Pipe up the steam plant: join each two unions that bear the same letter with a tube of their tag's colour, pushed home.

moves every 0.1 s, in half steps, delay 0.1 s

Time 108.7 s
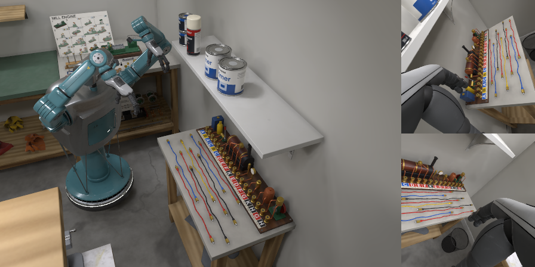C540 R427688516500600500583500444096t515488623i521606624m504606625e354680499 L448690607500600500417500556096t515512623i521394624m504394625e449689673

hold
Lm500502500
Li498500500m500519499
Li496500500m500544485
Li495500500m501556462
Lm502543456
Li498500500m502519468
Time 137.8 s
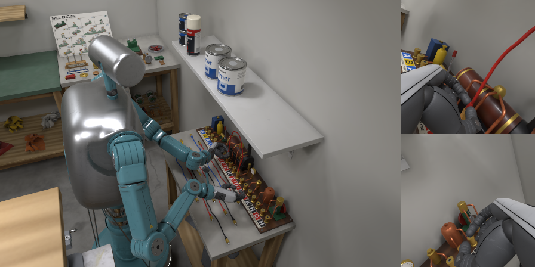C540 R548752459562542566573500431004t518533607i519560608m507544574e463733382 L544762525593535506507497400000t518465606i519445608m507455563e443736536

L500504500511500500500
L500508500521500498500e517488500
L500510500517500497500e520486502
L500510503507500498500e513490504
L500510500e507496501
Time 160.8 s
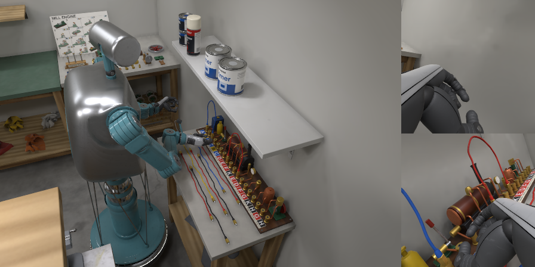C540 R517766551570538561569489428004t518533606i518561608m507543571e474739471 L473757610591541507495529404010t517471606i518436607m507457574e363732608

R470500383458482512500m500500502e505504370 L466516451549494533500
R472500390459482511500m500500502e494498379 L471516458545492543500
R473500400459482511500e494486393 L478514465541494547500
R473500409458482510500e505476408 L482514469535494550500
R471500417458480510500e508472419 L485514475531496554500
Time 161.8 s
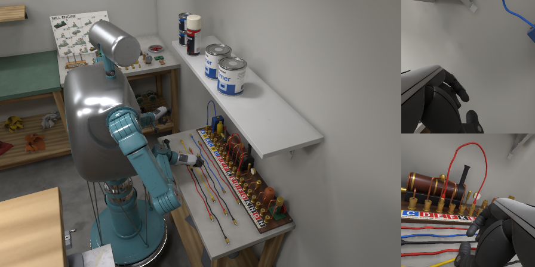C540 R501768504537589527592467480004t518533606i518561608m506543574e474730425 L461766597530582548448556436010t517471606i518436607m507457574e368741593

R484506468445474517500e474506484 L496514499506514558500
R488506475445474517500e473514499 L497512500500518555500
R488508483445474517500e475522515 L500514503496522551500
R491510489445472517500e478528526 L502512504494526547500
R496510496449474516500e481530534 L502512504491528541500
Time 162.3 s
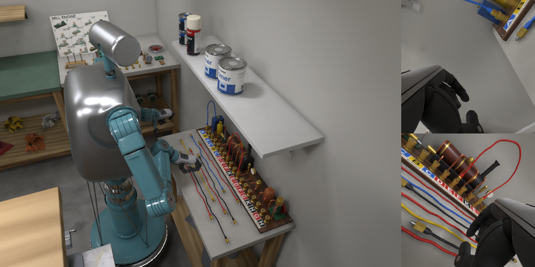C540 R497771497520597486597482517004t518533606i518561608m506543574e468734426 L459770597496589546417523449010t517471606i518436607m507457574e376742596

R499510499454476514500e484528540 L502510504487526534500
R499506501464482512500e485522539 L502508504487522526500
R499506501473486511500e488516530 L501506501488518519500
R499504501485492505500 L500502500493510510500
hold
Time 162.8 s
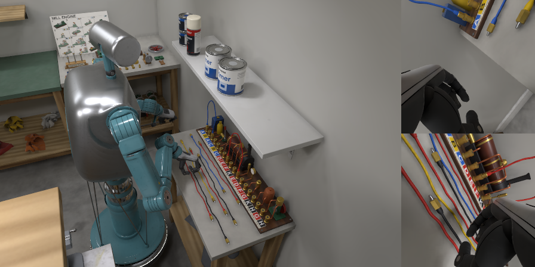C540 R497772496515591461594500534004t518533606i518561608m506543574e464739434 L459772597485591540407500464010t517471606i518436607m507457574e379740602

hold
hold
B500497500
B500487500
R501500499 B500475500
R503500494501500501500 B500462500
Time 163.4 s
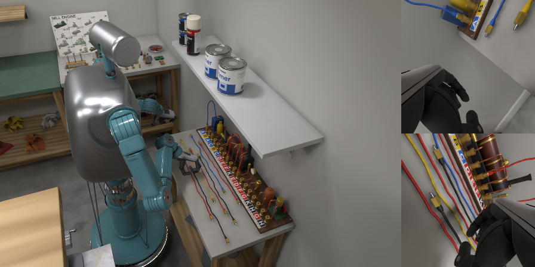C540 R498772493515590460594499534004t518533606i518561608m506543574e467739429 L460772595485591539407500464010t517471606i518436607m507457574e381740597

B500452501
B500445501
B500441500
R500502500 B500440500
B500441501
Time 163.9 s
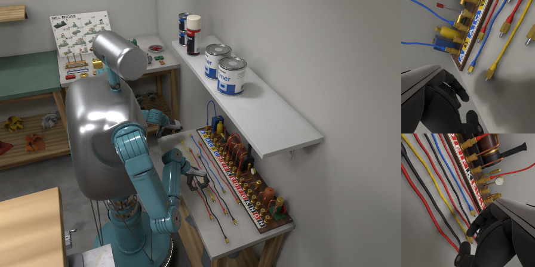C540 R508772469515591461594500535004t518533606i518561608m506543574e476739407 L470772570485591539407500464010t517471606i518436607m507457574e390740575

B500446501
B500453500
B500463500
B500475501
B500488500
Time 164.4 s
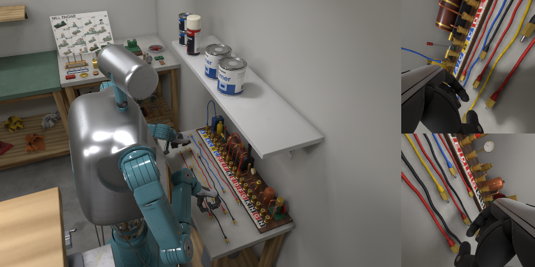C540 R519772441515591461594500535004t518533606i518561608m506543574e488739378 L481772543484590540407500464010t517471606i518436607m507457574e402740547

hold
hold
hold
hold
hold
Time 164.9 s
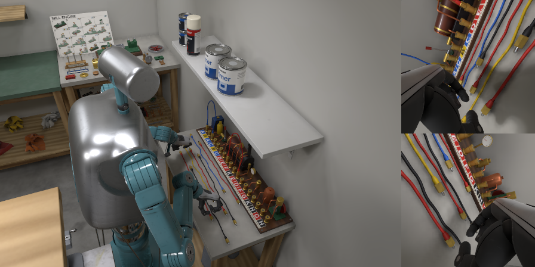C540 R520772440515591461594500535004t518533606i518561608m506543574e488739378 L482772542484591539407500464010t517471606i518436607m507457574e402740546

hold
R492520509500498500500t500496500i500503500e480510506 L501514496
R485540513e462518511 L503528491500502500500
R488542510e462516508 L501532493
R493530504e472508504 L501528496500502500500
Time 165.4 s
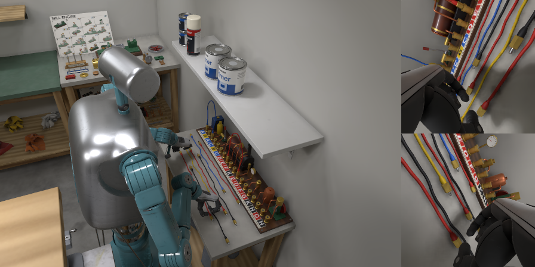C540 R518777441515591461593500535007t518531606i518563608m506543574e484741379 L482775541485591540407500464010t517471606i518436607m507457574e402741546

R489518497500504500500e473508502 L501524496
R483508492500508500500e469510504 L501520499
R480504492500514500500e461512512 L500516500
R483502495500520500500e454514520 L500512500
R491508497500516500500e461512521 L500510500
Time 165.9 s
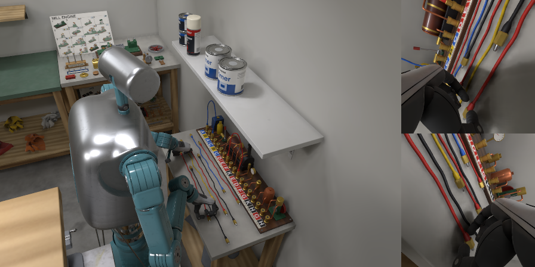C540 R514781441512591460596500528009t518529606i518564608m506543574e473744382 L482781540485591540406500465010t517471606i518436607m507457574e401741544

R500512500500510500500e475508518 L499508501
R504508501500506500500e488504510
Li499499501
Ri499502501 L500506500
hold
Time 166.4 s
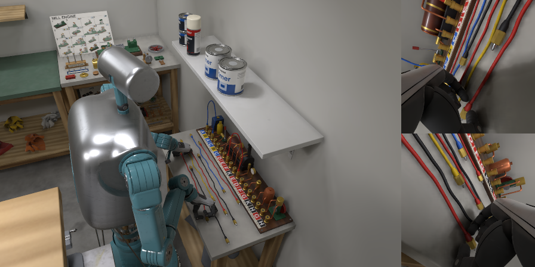C540 R514782440509591459598500521009t517529606i518563607m506543574e469746384 L482782540486591540406500465009t517471606i518436607m507457574e401741544

Rt501503500i500499501 Lt501498500i500502501
R503504503t500505500i500496501 L499504501t500495500i500504501
R502502504e490504507 L499502501
R502502504i500496501e489504506 Lt500496500i500504500
Rt500502500i500496500 Li501505500
Ri500495500
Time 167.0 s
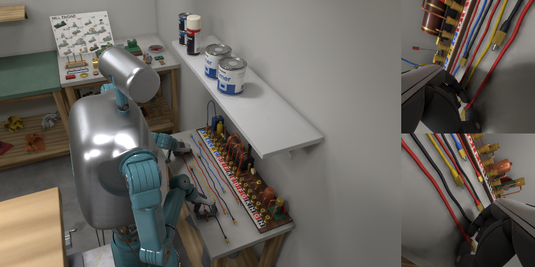C540 R514782441509591459598500521001t517534606i518559608m506543574e468746385 L482782540485591540406500465002t517466606i518440607m507457574e401741545

Rt501502500i501495500 Lt500499500i500504500
Rt501499500i500499500 Lt500498500i500504500
Rt501502498i501498498m500500499 Li500502501
Rt501504497i501496497m500500497 Lt501501500i500501500
R497502500t501506497i501495497 L497502500t501498498i501503498m500500497
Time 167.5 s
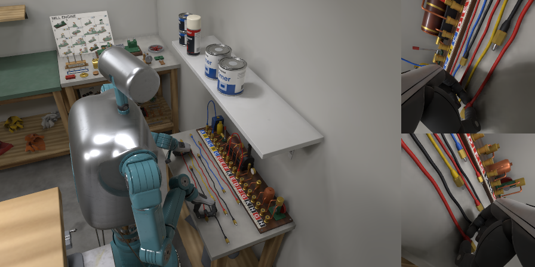C540 R514782441509591459598500521000t518535606i519557607m506543573e468746385 L483782540485591540406500465000t517465607i518443608m507457574e401741545

R497494500i501494498m500500497 L497496500t501495497i501506497
R500486500m500500497e489502506 L499488499t501495497m500500497
R504478501500500497500t500504499i500496499m500500497e485504510 L501478501501500499500t500496498i500504498m500500497
R504472501t500501500i500498500m500500497e485504510 L506472503501500496500t500498499i500502499m500500497
R507464504503500494500i500498499m500500497e483504512 L510464504503500494500m500500497
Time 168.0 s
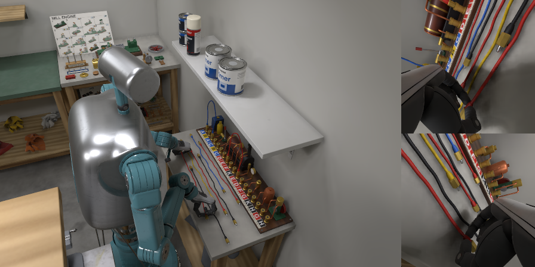C540 R514778441510591459598499521000t518536606i519556608m506543568e465747387 L483778540486591540406501465000t518464606i519444607m507457570e401741545

R513460507503500491500m500500497e479504516 L511460505504500493500m500500497
R516458507503500489500t500503499i501497498m500501498e479504519 L516458507504500490500m500500497
R519458507504500487500e492502514 L517458508505500489500
R519462507505500489500 L517462508505500489500
R517468505504500490500 L516468507504500490500
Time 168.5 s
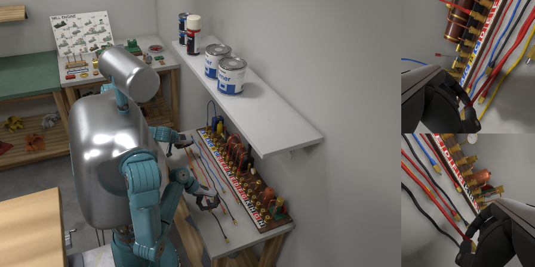C540 R519767443518591463597489521000t518536606i519556608m506544565e463747390 L487767542494590544407511465000t518464606i519444607m507457566e404740546

R509482503 L510482504
R503494503
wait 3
L500500500
R499500501
L501498501
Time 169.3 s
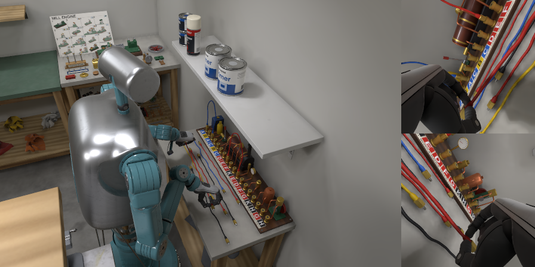C540 R520765444520591463597487521000t518536606i519556608m506544565e464748391 L488765543496590544407513466000t518464606i519444607m507457566e404741547

hold
hold
hold
B500498500
B499490500
L500500500t500498500i501503499m500499499 B498485499
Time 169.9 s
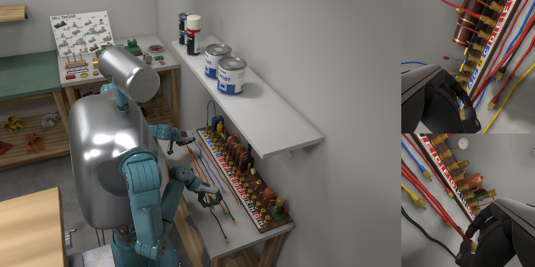C540 R520765443520591463597487521000t518536606i519556608m506544565e464748390 L489765542496590544407513466000t518464606i519444607m507457566e405741545

B498489499
R500500500
hold
hold
hold
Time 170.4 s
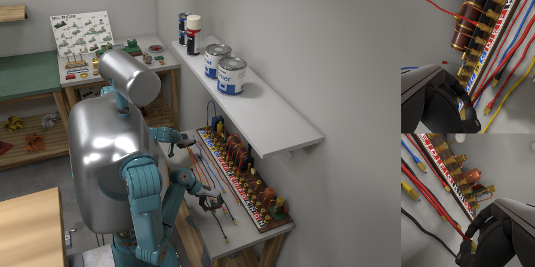C540 R521765440520591463597487520000t518536606i519556608m506544565e465748387 L490765539496590544407513466000t518465606i519444608m507456565e406740543

hold
hold
R501498501501506499500i500496498 L501500499510498504500t499497499i500504498
R503494500503512497500m500500499 L501498496520494508500
R508494500506518494500 L501498496531490510500m500500499
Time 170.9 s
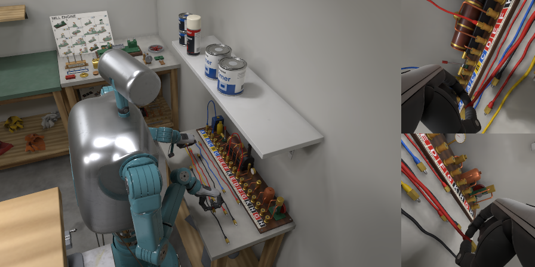C540 R521764439520591463597486517000t518536606i519556608m506544565e464748388 L490765538494587549407513465000t517465606i519444608m507456565e408742541

R516496501510522493500 L503498494543488513500
R521500501517524488500 L503494491553488508500
R528502499522526482500 L503490489558490503500t501496498i501505497e530514462
R534504499529526478500 L500482486559494490500t501495498i501506497m500499499e515510470
R540504499533524476500 L498476484556500479500t501494497i502507496
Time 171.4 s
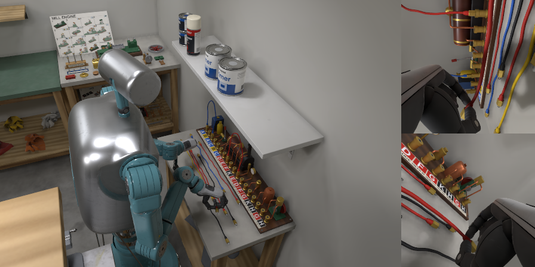C540 R527764440523593472596475494000t518535606i519556608m506544565e463748391 L490762537484558580410524464000t518465606i519444608m507456564e417745532

R540504499538522475500 L497470483547508465500t500493497
R540504499539522473500t501504499i501496498m500501499e506498479 L497466483537516455500t500492497i501508495
R538502498538520475500t501505498i501495497e519496471 L497462483524522448500
R538500498536518476500t501506498m500501499e514496477 L498462482514524444500i501509495m500500499
R535500498535514481500t501507497i501494496m500500499 L501464482503528445500
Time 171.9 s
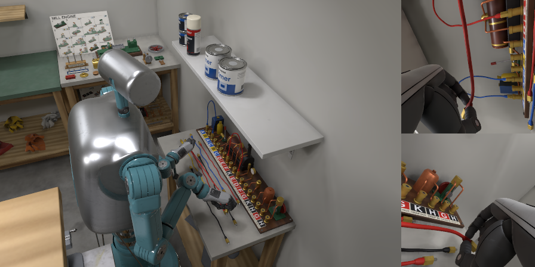C540 R538765441541591498585461464000t517535606i519555607m506545564e464748387 L490752533510529595425565488000t518464606i519444608m507455563e415744535

R532500498532512481500t501508497i501493496 L502466483497530445500
R530500498531512482500t501509496 L505466483490530447500e501490525
R530498498529512484500 L508468480484530447500e508492524
R528498496528510485500i502492495 L509472481482532447500
R527498498527508487500t501505498i501494496 L512476481477532448500
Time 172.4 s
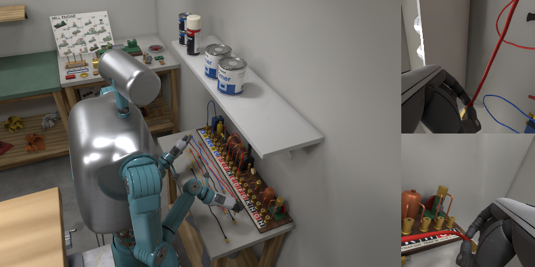C540 R547764441556581517573461444000t517536606i519556608m506545563e464747385 L493743526547521585464593497000t518464606i519445608m507455562e415742541

R525498499527508487500t502503499i501496497 L515478478475530451500
R524496501527508487500 L518480475472528451500t500495498i502506496
R524496501525508488500t501503499 L521484475468528453500t500497499i501504497
R525496499525508488500i501496498 L525488474466528454500m500500501e529502489
R526496502525508488500 L529492472463528457500e535504483
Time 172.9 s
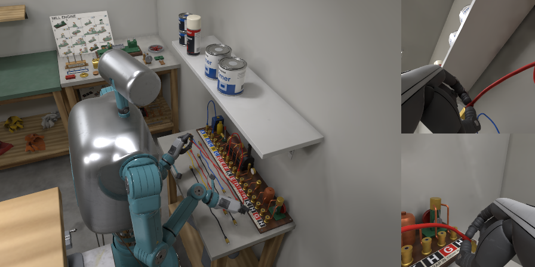C540 R554763442567568530564468430000t518535606i519556608m506545563e464747385 L499737519576512564504597476000t518465606i519444608m507455562e420743539

R526498502525508488500 L533496471459526459500e536508474
R526496502525506488500 L537502469455522463500e536510462
R527496504524506489500 L543506466452520466500e537510455
R528498502525506491500e521498501 L549512463450518469500e538510445
R530498503525506491500e532496495 L553520462446514473500e538508437
